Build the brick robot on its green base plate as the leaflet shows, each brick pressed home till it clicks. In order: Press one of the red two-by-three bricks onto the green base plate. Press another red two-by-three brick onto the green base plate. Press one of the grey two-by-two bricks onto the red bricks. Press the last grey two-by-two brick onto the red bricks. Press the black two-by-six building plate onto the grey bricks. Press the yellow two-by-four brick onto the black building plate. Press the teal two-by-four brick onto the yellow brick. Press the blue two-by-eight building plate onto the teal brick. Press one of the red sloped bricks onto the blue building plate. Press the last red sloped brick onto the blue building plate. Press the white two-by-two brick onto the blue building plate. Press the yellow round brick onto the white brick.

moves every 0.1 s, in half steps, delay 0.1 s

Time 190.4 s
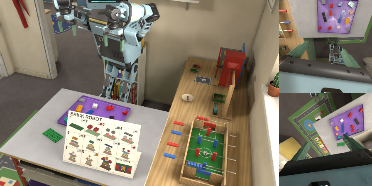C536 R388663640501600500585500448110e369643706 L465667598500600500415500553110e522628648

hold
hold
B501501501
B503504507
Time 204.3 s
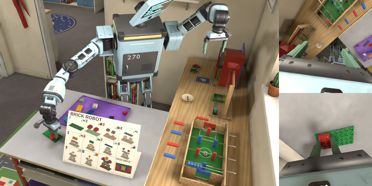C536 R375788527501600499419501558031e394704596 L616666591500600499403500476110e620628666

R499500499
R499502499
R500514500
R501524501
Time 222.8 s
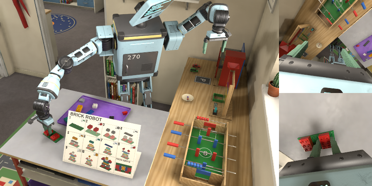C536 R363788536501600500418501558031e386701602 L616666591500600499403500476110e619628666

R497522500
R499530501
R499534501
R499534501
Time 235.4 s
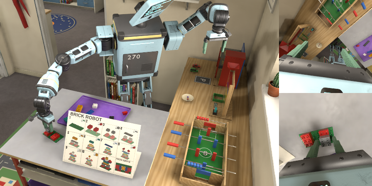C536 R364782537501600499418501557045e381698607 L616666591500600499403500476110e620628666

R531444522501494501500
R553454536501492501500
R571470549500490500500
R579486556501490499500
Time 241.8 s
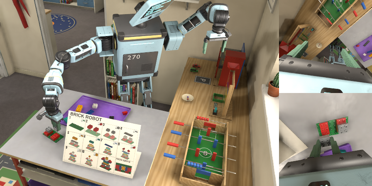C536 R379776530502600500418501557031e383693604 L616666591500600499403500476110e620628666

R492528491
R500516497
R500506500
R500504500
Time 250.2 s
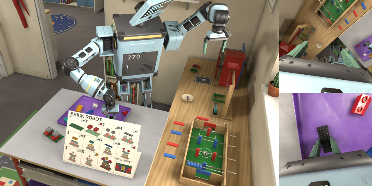C536 R460790569501600501400501501031e396698593 L616666591500600499403500476110e620628666

R497460500500498500500
R483444498500490500500e478466513
R462440498501482501500
R436448497500478500500
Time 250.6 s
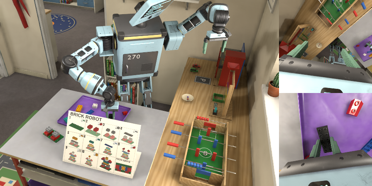C536 R459783568501600501400501498031e394694595 L616666591500600499403500476110e620628666

R415462497500476500500
R403472492500474500500
R402482493501472501500
R400486489500472500500
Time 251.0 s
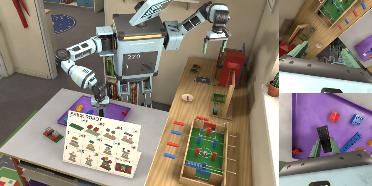C536 R441774567501600500402501480031e381690606 L616666591500600499403500476110e620628666

R400488486500474500500
R400490481499474501500
R402492475499472501500
R404494466500472500500
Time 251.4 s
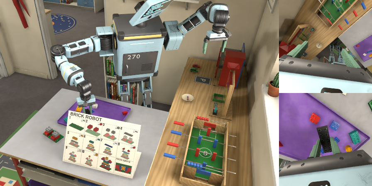C536 R420771564501600500408500460031e372689618 L616666591500600499403500476110e620628666

R408494459500474500500
R411494453500474500500
R415496449500472500500e508494485
R417496443499472501500e515490471
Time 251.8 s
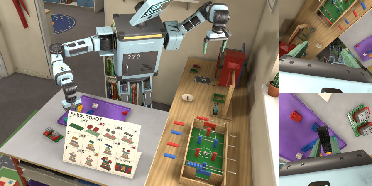C536 R399770555501600500418501443031e370689622 L616666591500600499403500476110e620628666

R421496438499472501500e521498465
R420504437499472501500
R423512440500474500500
R436524449500476500500
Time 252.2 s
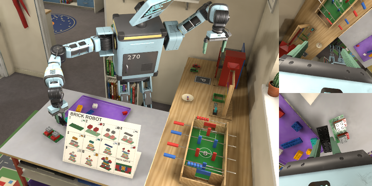C536 R381769542501600500432500427031e374689614 L616666591500600499403500476110e620628666

R454534462499480501500
R473534479499486501500
R490528491499492501500
R499516499
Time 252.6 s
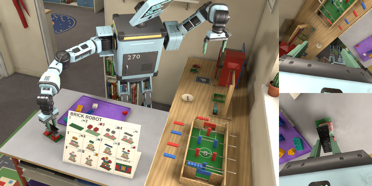C536 R371776533501600500443501418031e382694605 L616666591500600499403500476110e620628666

R501508501
R500502500
hold
hold
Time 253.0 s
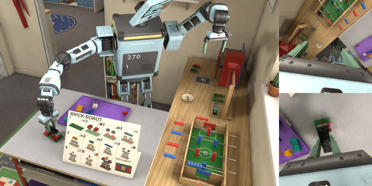C536 R371778533501600499444500417031e383695604 L616666591500600499403500476110e619628666

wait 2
R501504501
R501508501501502499500
R499510501
R497508500
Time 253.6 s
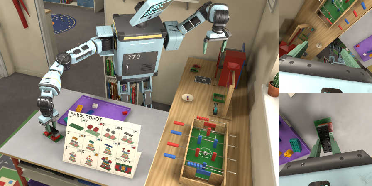C536 R371779533501600500444501417031e383696604 L616666591500600499403500476110e620628666

R501504501
R504500501
R501500499
R497500497
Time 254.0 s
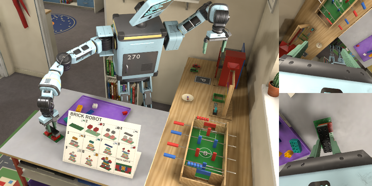C536 R371779533501600500444501417031e384696604 L616666591500600499403500476110e620628666

R497500500
hold
R500500503
hold
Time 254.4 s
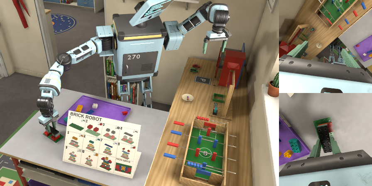C536 R371779533501600500444501417031e384696603 L616666591500600499403500476110e620628666

R500500500
R500502497
R501514499
R500526500
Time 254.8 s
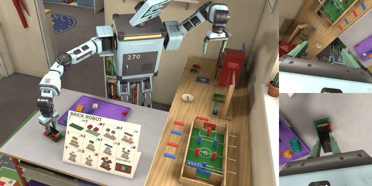C536 R371779533501600500444501417031e384696603 L616666591500600499403500476110e620628666

R501536501
R501542501
R501542501
hold
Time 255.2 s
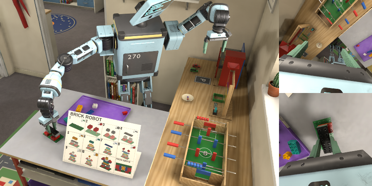C536 R371781533501600499443500418031e385698603 L616666592500600499403499476110e620628666

R499512501
R499494501500498500500
R500490500
R501490501
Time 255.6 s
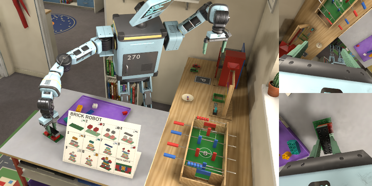C536 R371781533501600499444500417031e384697604 L616667590500600500403500476110e620629666

hold
hold
hold
R499500499500500500514
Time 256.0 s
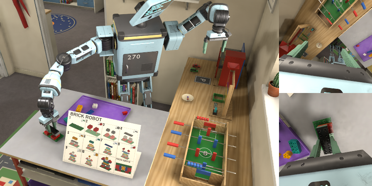C536 R371780533501600499444500417031e383697604 L616666591500600499403500476110e620628666

hold
hold
hold
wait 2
R500480500
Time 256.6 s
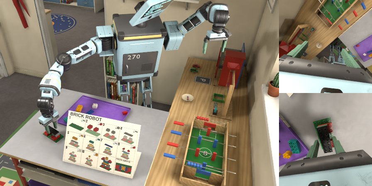C536 R371780533501600499444500417045e383697604 L616666591500600499403500476110e619628666

R502458504500502500500
R508446521500514500500
R518448543501528501500
R530464566501536501500
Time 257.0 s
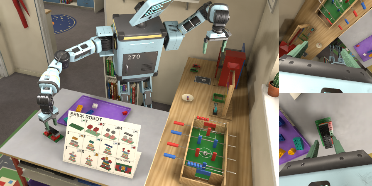C536 R372773535501600499440500420045e379692608 L616666591500600499403500476110e619628666

R539484585501540499500
R544500595501542499500
R544508595500542500500
R544512598501542501500
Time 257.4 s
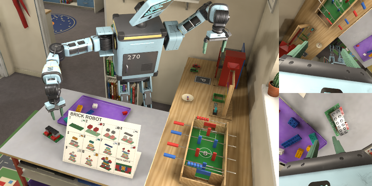C536 R379768552501600499420500440045e368689625 L616666591500600499403500476110e620628666

R546514599503542500500
R546516596501542499500
R544518598501544499500e484510569 Le500500500
R544522595501542499500
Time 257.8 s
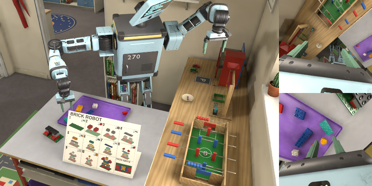C536 R389770573500600500405500469045e362689641 L616666591500600499403500476110e620628666

R544528592501542499500
R536538580503538500500
R528542559501532501500
R516538536500522500500
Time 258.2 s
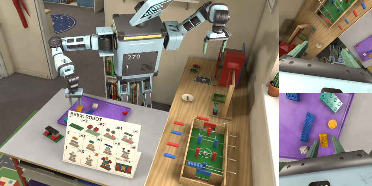C536 R397776593500600500400500499045e360691653 L616666591500600499403500476110e620628666

R505528515501512499500
R502518504501506499500
R500510500
hold
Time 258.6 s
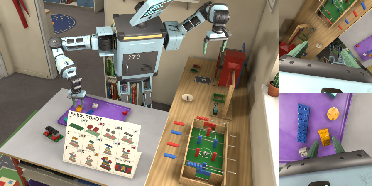C536 R400783598500600501401500511045e360690652 L616666591500600499403500476110e620628666

hold
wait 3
R500506500
R501514499
R501522499
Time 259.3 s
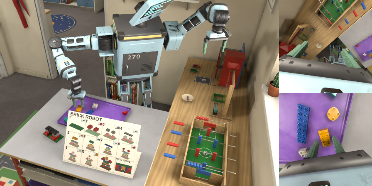C536 R400784598501600501401501511045e360690652 L616666591500600499403500476110e620628666

R500524500
R500518500
R500510500
R500504500
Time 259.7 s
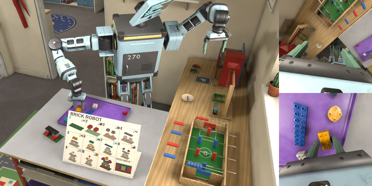C536 R400788597501600501401501511045e361691649 L616666591500600499403500476110e620628666

hold
hold
R500500500500500500460
R500500500500500500460
R500500500500500500460
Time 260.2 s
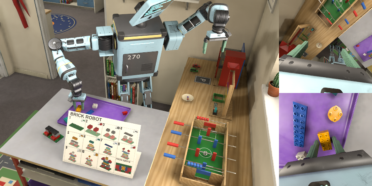C536 R400789597501600501401501511042e361691648 L616666591500600499403500476110e620628666

R500500500500500500469
hold
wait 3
R500480500
R500458497500496500500
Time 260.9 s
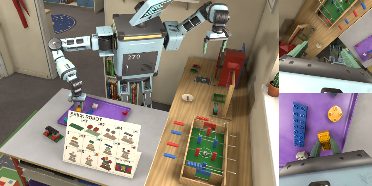C536 R400789597501600501401500511031e361691648 L616666591500600499403500476110e620628666

R492444482500484500500
R482440463500474500500
R469446435500466500500
R462460416500460500500
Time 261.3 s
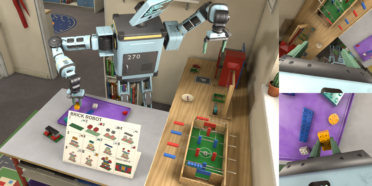C536 R398778593501600500400501500031e360690652 L616666591500600499403500476110e620628666

R457472406500458500500
R456480405500458500500
R454484404499458501500
R454486404499460501500
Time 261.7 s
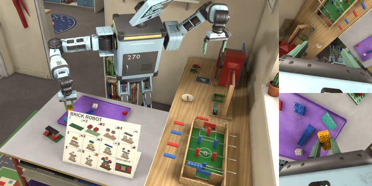C536 R389771574501600501405501469031e362689641 L616666591500600499403500476110e620628666

R456488405499460501500
R454490404499458501500
R454494404497458500500
R457502406499460499500e549502415
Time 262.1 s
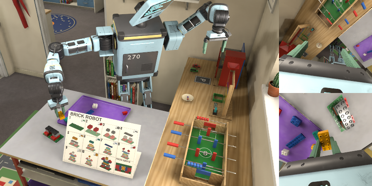C536 R379768552500600500419500442031e368689625 L616666591500600499403500476110e620628666

R462516419500464500500e556506416
R471526437499468501500
R481532464499478501500
R491526486499488501500
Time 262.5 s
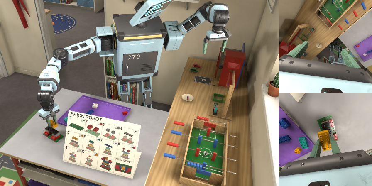C536 R372771535501600500438501422031e379692608 L616666591500600499403500476110e620628666

R496518499
hold
R500502500
hold
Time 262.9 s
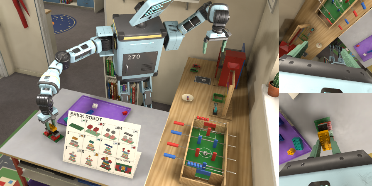C536 R371775533501600500442500419031e382694605 L616666591500600499403500476110e619628666

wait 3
R499504501
R497508500500498500500
R497510500
R500508500
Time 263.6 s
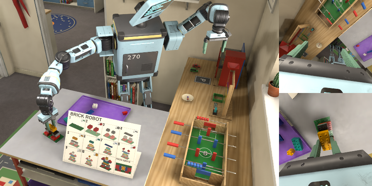C536 R370776533501600500442500418031e382694605 L616666591500600499403500476110e620628666

R503504503
R503502503
R500502500
R500502497500500500500
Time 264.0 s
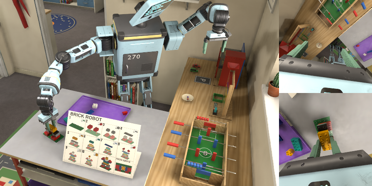C536 R370776533500600500443500418031e382695605 L616666591500600499403500476110e620628666

R499502499
R497502500
R499502501
R501502501
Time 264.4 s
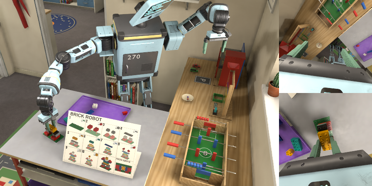C536 R370776533500600500443500418031e382695605 L616666591500600499403500476110e620628666

R503502500
R504504498
R501514499
R499526501
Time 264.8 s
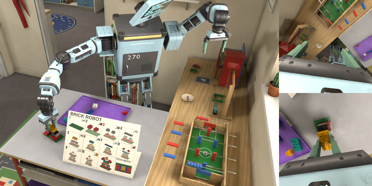C536 R370776533500600500442500418031e382695605 L616666591500600499403500476110e620628666

R497536500
R497542500
R499544501
R499542501
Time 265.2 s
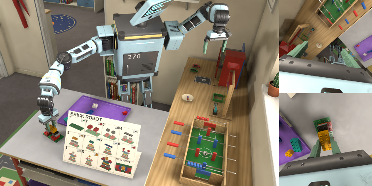C536 R371777533500600499442499418031e384696604 L617666592500600499403499476110e620628666

R499524501
R499504501
R499500501
hold
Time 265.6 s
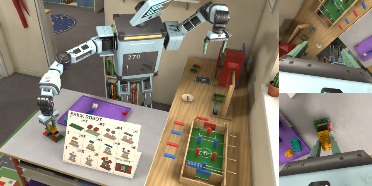C536 R371777533500600499442499418031e382695605 L616667591500600500403500476110e620629666

R499500501
hold
hold
R500500500500500500514
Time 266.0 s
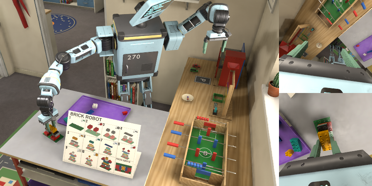C536 R370777533500600499442500418031e382695605 L616666591500600499403500476110e620628666

hold
hold
hold
hold
hold
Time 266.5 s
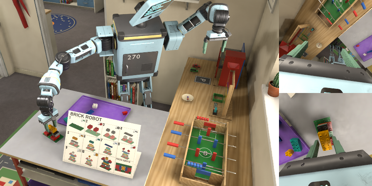C536 R370777533500600499442500418045e382695605 L616666591500600499403500476110e619628666

R500484500500500500496
R501466501
R505450512500504500500
R513448528500508500500
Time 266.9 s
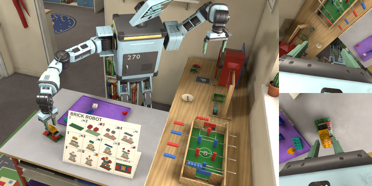C536 R371772533500600499442499418041e381693606 L616666591500600499403500476110e620628666

R524468551501512499500
R536494572503514500500
R539516580501514501500
R539528580500514500500
